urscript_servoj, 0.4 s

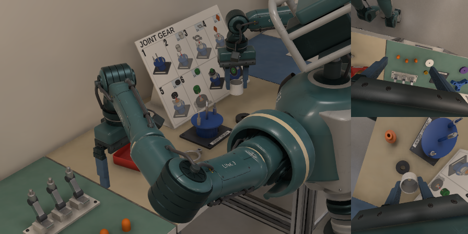R joints 110 53 -108 99 -78 86 -91, 469 -268 126, -1 0 -100, 70 71 -1, 43. L joints 23 110 1 120 119 -102 29, 291 395 251, 0 0 -100, 0 100 0, 110. Torso joints 361. Base. Camera -476 1090 964, 58 -65 -50, -76 -65 -4
servoj([1.9216, 0.9178, -1.8868, 1.7363, -1.3653, 1.5093, -1.5886]) # right
rq_move(156) # right
servoj([0.4072, 1.9128, 0.0144, 2.0926, 2.0711, -1.7729, 0.5051]) # left
rq_move(0) # left
set_torso([0.361])
set_base([0.000, 0.000, 0.0000])

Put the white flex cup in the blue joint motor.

servoj([1.9323, 0.6904, -1.8055, 1.6557, -1.2891, 1.5507, -1.4379]) # right
rq_move(179) # right
set_base([0.000, 0.000, 0.0001])
